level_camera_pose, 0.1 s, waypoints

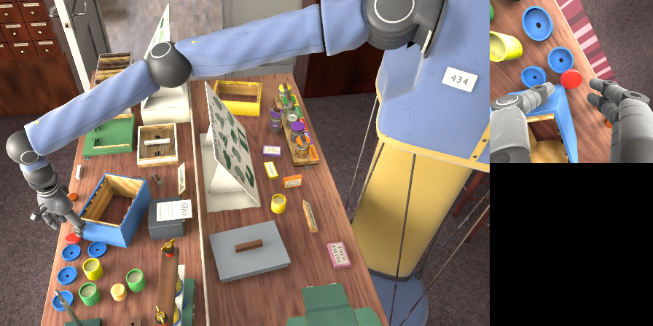R -564 1098 784, 0 100 1, -89 0 46, 62, tips 0 -43 177, 15 41 178, -15 41 178. Base. Camera 1956, 0 72 70, 100 0 0
R359774446500600501411500546062t500500500i500500500m500500500 B500500500

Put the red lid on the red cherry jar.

R359775446500600501411500546061
